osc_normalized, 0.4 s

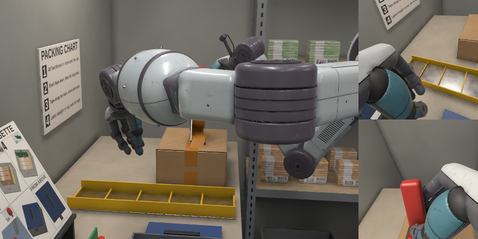R 668 -337 348, 68 24 -70, 28 -96 -6, 17, tips 17 37 152, 30 76 155, 6 74 156. L 639 278 286, -19 -29 -94, -85 52 1, 14, tips 21 -41 153, 30 -75 154, 6 -75 154. Base. Camera 107 1297 660, 36 -90 -25, -93 -37 1

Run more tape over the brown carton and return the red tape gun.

[0.027, 0.341, 0.308, -0.266, -0.069, 0.007, 1.00, 0.004, -0.011, 0.007, 0.004, 0.009, 0.004, 0.002, -0.015, -0.009, 0.000, 0.000, 0.000, 0.000, 0.000, 0.000, 0.77, 0.000, 0.000, 0.000, 0.000, 0.000, 0.000, 0.000, 0.000, 0.000, 0.000, 0.000, 0.000]
